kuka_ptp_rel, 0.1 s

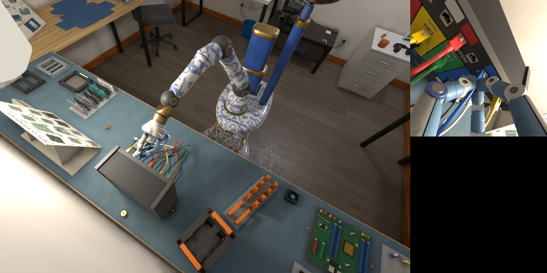R joints 47 26 30 90 21 12 21, 705 -220 237, 84 -8 -53, 18 -89 43, 1, tips 0 -10 146, 3 2 144, -10 4 147. Torso joints 414. Base. Camera 920 127 953, -49 -18 -85, -44 89 7

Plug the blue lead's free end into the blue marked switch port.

PTP_REL {A1 0.03, A2 0.10, A3 0.06, A4 0.04, A5 0.01, A6 -0.12, A7 -0.06}
GRIP(0.0)
SET_thumb({thumb_x 0.0, thumb_y -4.1, thumb_z 3.0})
SET_index({index_x 4.9, index_y 2.9, index_z 3.9})
SET_middle({middle_x -5.2, middle_y 2.9, middle_z 3.9})
